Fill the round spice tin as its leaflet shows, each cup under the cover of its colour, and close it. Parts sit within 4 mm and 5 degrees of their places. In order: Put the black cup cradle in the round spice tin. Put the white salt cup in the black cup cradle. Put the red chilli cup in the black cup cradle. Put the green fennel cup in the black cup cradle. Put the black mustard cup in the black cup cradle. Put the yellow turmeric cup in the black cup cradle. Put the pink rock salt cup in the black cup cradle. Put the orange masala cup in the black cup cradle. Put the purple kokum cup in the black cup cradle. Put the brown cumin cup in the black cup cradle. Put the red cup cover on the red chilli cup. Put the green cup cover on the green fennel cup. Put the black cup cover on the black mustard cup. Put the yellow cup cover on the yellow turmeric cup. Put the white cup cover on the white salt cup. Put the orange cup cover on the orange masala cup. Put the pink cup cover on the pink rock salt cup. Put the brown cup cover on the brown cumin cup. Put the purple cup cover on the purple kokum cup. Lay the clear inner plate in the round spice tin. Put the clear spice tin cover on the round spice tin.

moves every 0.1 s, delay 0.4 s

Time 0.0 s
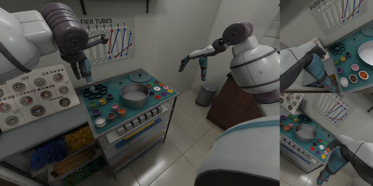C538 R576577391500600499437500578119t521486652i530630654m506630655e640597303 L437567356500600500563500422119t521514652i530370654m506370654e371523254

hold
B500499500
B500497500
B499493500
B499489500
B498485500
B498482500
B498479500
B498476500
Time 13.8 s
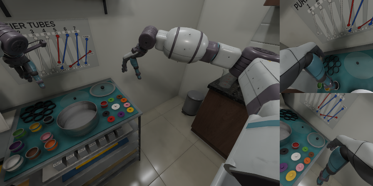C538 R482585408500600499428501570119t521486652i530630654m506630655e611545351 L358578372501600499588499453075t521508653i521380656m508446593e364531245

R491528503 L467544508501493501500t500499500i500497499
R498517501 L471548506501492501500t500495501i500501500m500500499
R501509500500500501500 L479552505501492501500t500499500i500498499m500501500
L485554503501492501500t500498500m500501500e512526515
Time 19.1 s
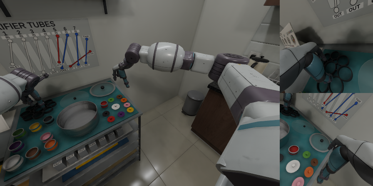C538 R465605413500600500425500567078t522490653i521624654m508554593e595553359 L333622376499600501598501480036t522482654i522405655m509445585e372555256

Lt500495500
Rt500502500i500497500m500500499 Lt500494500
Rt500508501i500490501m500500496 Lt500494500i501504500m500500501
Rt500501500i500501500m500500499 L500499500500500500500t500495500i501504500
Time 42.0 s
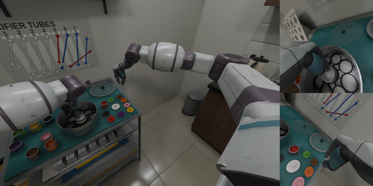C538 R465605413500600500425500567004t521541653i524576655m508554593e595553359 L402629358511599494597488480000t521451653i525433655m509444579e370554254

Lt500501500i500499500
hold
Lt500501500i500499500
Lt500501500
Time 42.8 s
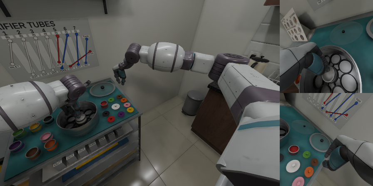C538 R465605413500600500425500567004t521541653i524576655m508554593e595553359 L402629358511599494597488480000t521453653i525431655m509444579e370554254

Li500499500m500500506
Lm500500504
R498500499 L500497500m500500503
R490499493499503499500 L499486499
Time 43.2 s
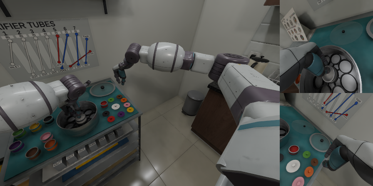C538 R465605413500600500425500567004t521541653i524576655m508554593e595553359 L402629358511599494597488480002t521458653i524425655m509447583e370554254

R479498486499506499500 L496473499m500500503
R466500478498509498500 L485464495500498500500m500500503e492480491
R458504473498510497500 L471464490500497500500m500499503e487478483
R454508470498511497500 L458469485501496499500e482482474
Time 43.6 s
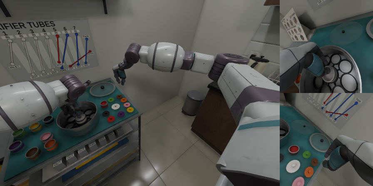C538 R465605413500600500426500567004t521541653i524576655m508554593e595553359 L402628358511599494597488480003t521459653i524425655m509446589e370554254

R455511470498511497500 L451478483501497499500e481487470
R459517473497511498500 L447485482500497500500e482491469
R465523477497511498500 L447488482500496501500e484493470
R476531484498510498500 L448491481500496501500e485495470
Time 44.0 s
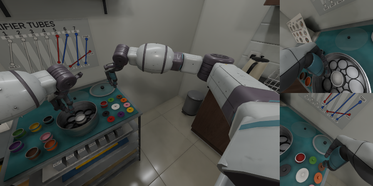C538 R451605404502600497435504576004t521541653i524576655m508554593e583555363 L394614355511599495598489482003t521459653i524425655m509446593e367547250

R486532491498508498500 L447493482501496500500e486496470
R495525497 L446494482501497500500e488497473
R499515499 L446496481501497501500e489498473
R501508500 L446497481501496501500e491498476
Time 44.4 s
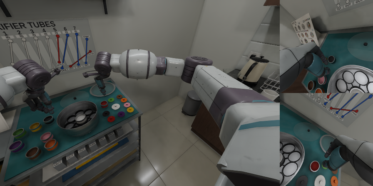C538 R435613393504600492448509585004t521541653i524576655m508554593e565559367 L373608348511599496599488488003t521459653i524425655m509445593e360543238

L448498481501496501500e492499477
L453498484501497501500e493500480
L460501486501498501500e495501485
L472501490500498500500
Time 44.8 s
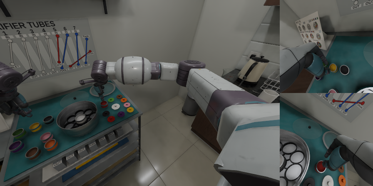C538 R433622392505599491453511587004t521541653i524576655m508554593e559563367 L351606341511599498599489492003t521459653i524425655m509445593e354541227

L483500495
L494503497
R500501500
L500499500
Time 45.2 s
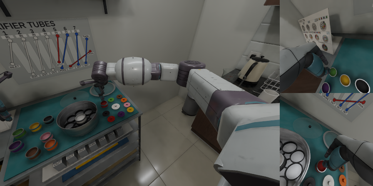C538 R433623392505599491452511587004t521541653i524576655m508554593e560564367 L333606334511599499599489496003t521459653i524425655m509445593e351542219

hold
R500501500
R499509499
R499517498
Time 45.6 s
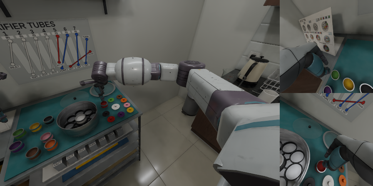C538 R433623392505599491452511587004t521541653i524576655m508554593e559564367 L329606333511599499599489497003t521459653i524425655m509445593e351542217

R499519498
R500514500
R500507500
hold
hold
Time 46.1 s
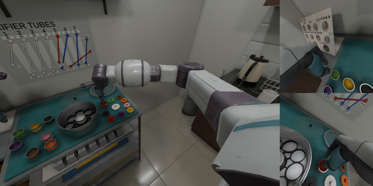C538 R432626392505599491452511587004t521541653i524576655m508554593e559565367 L330606333511599499599489497003t521459653i524425655m509445593e351542217

Rt500504500i500495500
Rt500505500i500494500
Rt500505500i501493500
Rt500505500i501493500
Rt500505500i501494500
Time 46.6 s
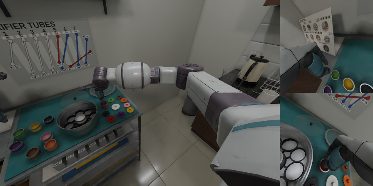C538 R432630391505599491452511587004t521541653i524576655m508554593e559567366 L330606333511599499599489497003t521459653i524425655m509445593e351542217

Rt500505500
R500494500t500502499i500496499
R500482500t501506498i501493498m500500498
R499466497t501510496i502490496m500499496e500484504
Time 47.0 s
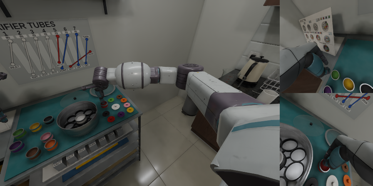C538 R432630391505599491452511587000t521545653i525569656m508554593e559567366 L330606333511599499599489497003t521459653i524425655m509445593e351542217

R498454491t501512496i502489496e498478505
R495452482t501513496i502489496m500500496e494480504
R491455472m500500496e489484503
R488469461t501511496m500500496e484489502
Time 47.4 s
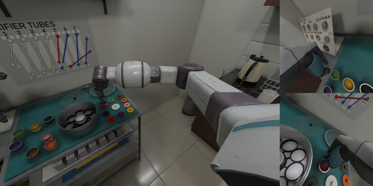C539 R432627391505599491452511587000t521546654i525566655m508554593e559566366 L330606333511599499599489497003t521459653i524425655m509445593e351542217

R485483453m500500496e481494502
R483497449
R484508449t502511497m500500496
R486516457
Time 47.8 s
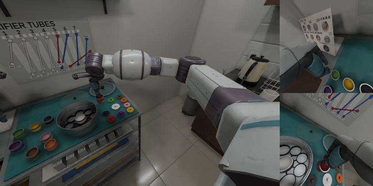C538 R430608385505599491452510587000t521548653i525566655m508554587e557558368 L330605333511599499599489497003t521459653i524425655m509445593e351542217

R491525470m500501497
R496527484
R499521494e497507498 L500500501
R500511499m500501498
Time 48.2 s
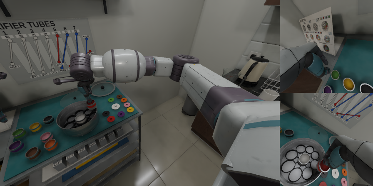C538 R424605365505600491452510587000t521548653i525565655m508554583e549558368 L330605333511599499599489497003t521459653i524425655m509445593e351542217

R500504500
R500502500
hold
hold
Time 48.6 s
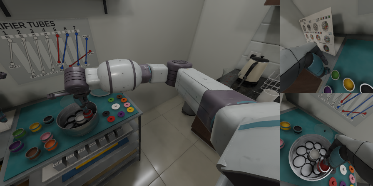C538 R422615356505599491452510587000t521548653i525566655m508555580e545563367 L330606333511599499599489497003t521459653i524425655m509445593e351542217

R500500500
hold
hold
R502507500500500499500
R504514500501500498500
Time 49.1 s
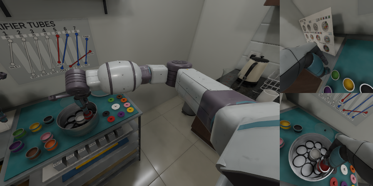C538 R421616356505599491452510587000t521548653i525566655m508556578e545563367 L330606333511599499599489497003t521459653i524425655m509445593e351542217

R503519500
R501517500
R500516499
R500513500
R500512500
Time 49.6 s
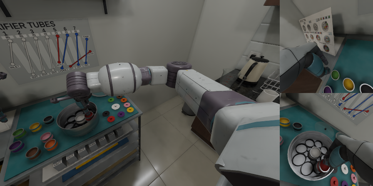C538 R423620356507599492453511587000t521548653i525566655m508556578e545565367 L330606333511599499599489497003t521459653i524425655m509445593e351542217

R500511500e500502500
R500508500
hold
R500500500
